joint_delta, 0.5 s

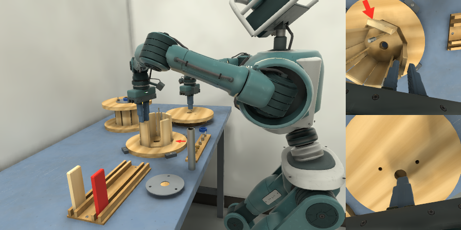R joints 98 72 -99 103 -88 89 -121, 433 -382 80, 0 0 -100, -47 -88 0, 0. L joints 114 11 -115 76 -62 78 37, 511 30 136, 0 0 -100, 35 94 0, 18. Torso joints 326. Base. Camera 80 904 424, 32 -91 -28, -95 -32 -5

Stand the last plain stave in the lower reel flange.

R499500499500499498500500 L534635498574479532299510 T501
